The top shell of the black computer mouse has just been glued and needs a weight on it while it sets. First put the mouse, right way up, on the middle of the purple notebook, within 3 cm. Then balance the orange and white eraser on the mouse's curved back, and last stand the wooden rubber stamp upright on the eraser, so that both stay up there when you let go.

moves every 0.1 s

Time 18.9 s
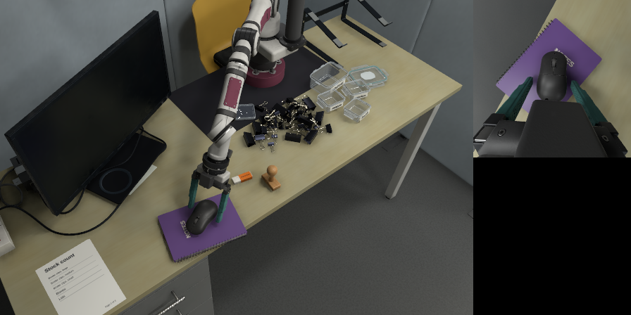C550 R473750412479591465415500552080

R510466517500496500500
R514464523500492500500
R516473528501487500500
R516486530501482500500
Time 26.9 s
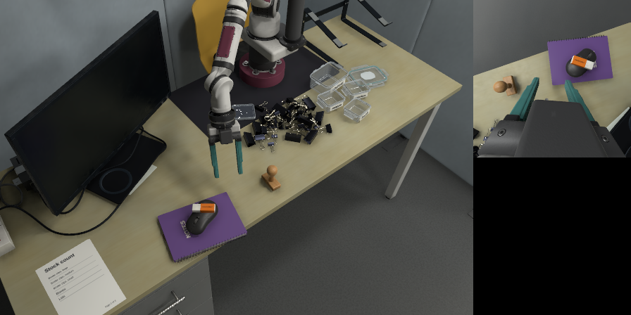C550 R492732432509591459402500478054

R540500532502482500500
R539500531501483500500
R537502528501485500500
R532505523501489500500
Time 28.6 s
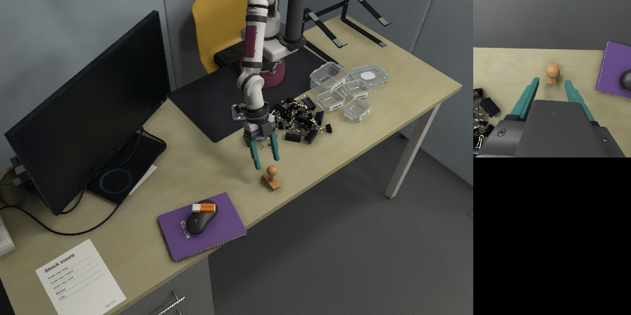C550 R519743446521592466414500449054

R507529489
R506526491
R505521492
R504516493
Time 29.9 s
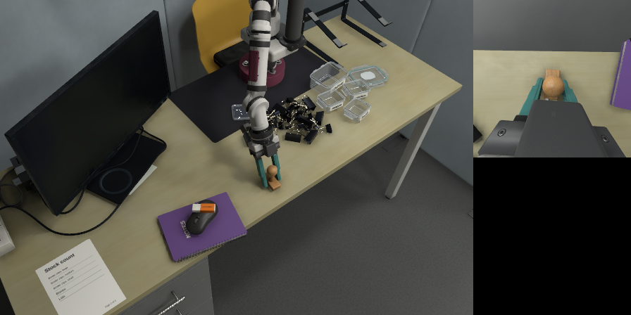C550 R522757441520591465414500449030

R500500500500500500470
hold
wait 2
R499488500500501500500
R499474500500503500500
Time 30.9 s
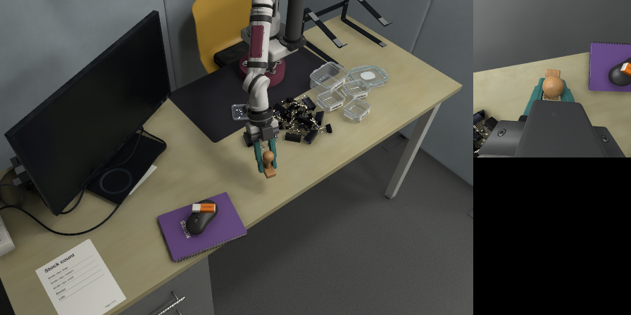C550 R517736438513591461405501470029

R473478482500520500500
R470487481500520500500
R469494480500520500500
R469498480500520500500
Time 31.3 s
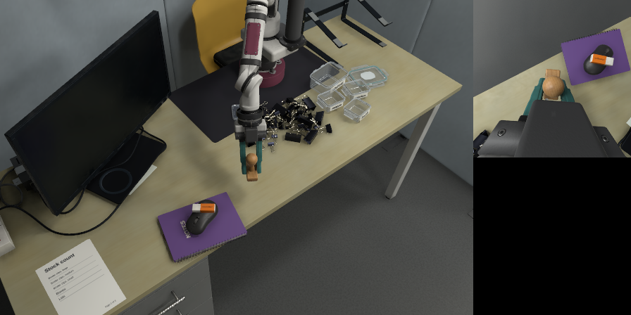C550 R504731430502592460400502499029

R468500480499520500500
R468501480499519500500
R467501480499519501500
R466501479499520501500
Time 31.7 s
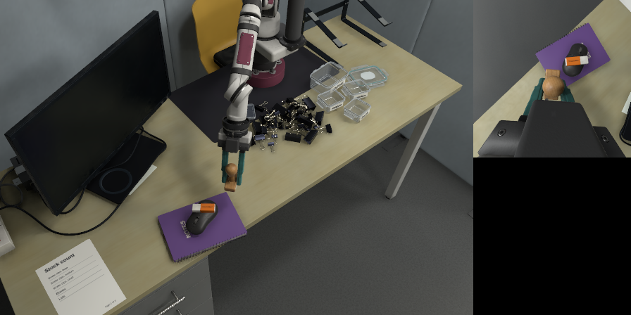C550 R490731422491592461404502527029

R465503478499520500500
R463505477499519500500
R466509479499516500500
R472512482499511501500
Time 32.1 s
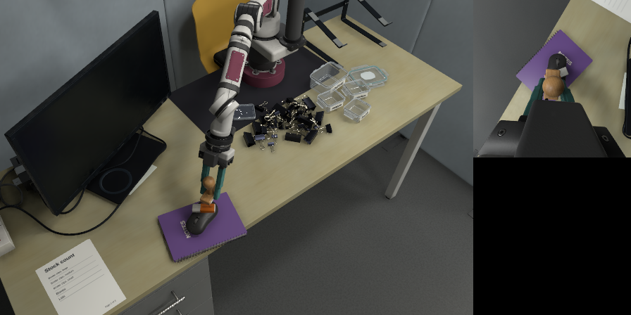C550 R476734414482592465414502550029

R482513488499506501500
R492512493499503501500
R498508497
R500504499500500500500
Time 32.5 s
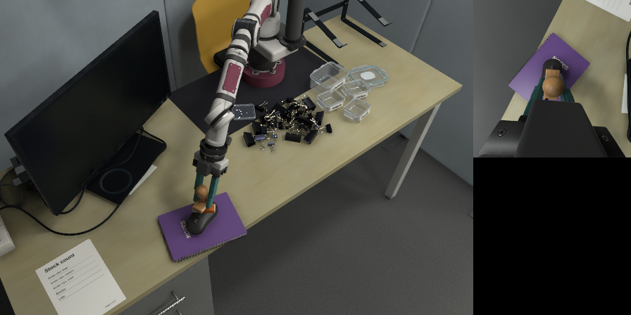C550 R472738411479591465416502554029

hold
hold
R500500500
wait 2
R500502499
R499505498
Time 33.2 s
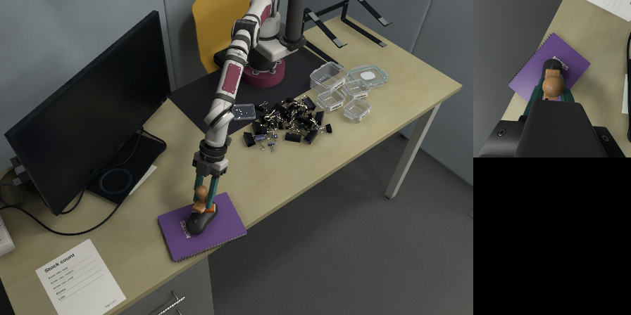C550 R472739411480592465416502554029

R499506498
R500505499
R500503500
R500502500500500500515
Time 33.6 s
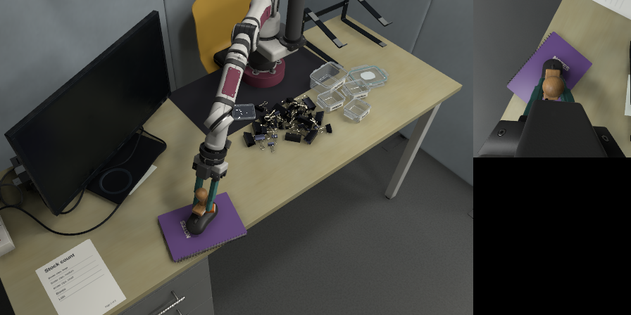C550 R472741411480592465416502554029

hold
hold
hold
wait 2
R502494503500500500518
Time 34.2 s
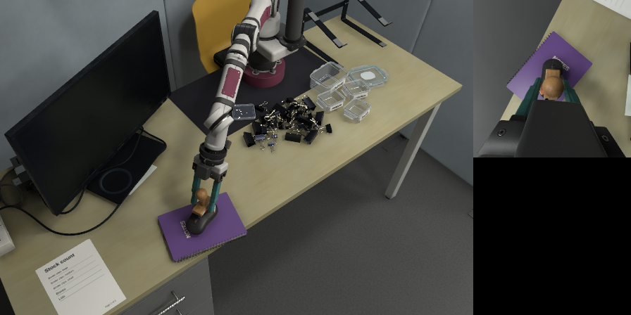C550 R472741411480592465416502554044

R503486506
R505475509
R507467512
R509462515
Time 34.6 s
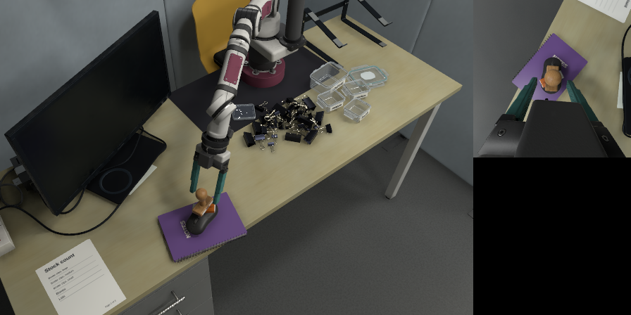C550 R474731414480591465416502554062

R509461516
R507465514
R506471512
R505477509
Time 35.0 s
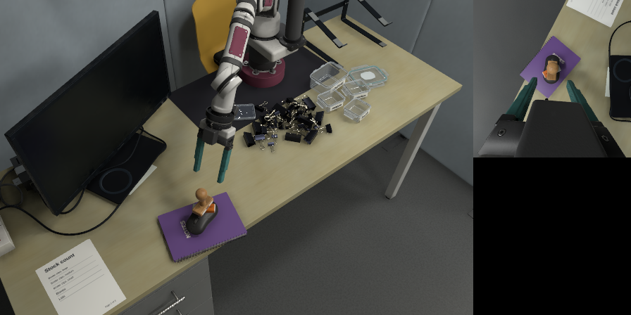C550 R477717420480591465416502554062

R504484506
R502492503
hold
hold
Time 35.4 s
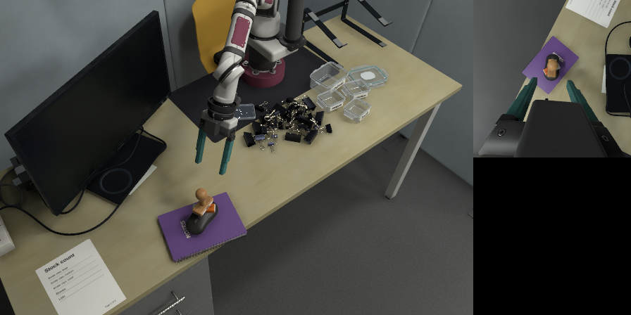C550 R478713422480591465416502554062

R500500500
hold
hold
hold
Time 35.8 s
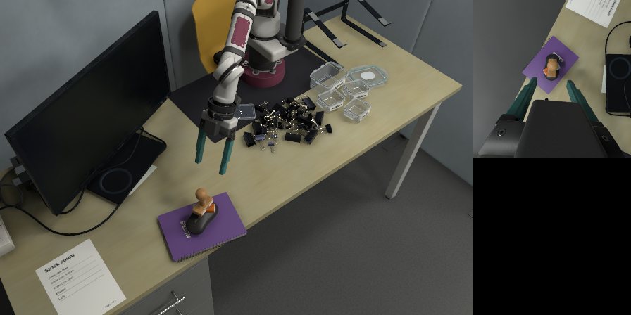C550 R478713422480592465416502554062

hold
hold
hold
hold
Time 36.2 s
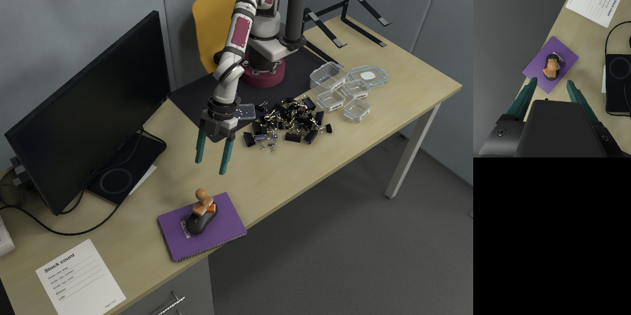C550 R478713422480592465416502554062

done
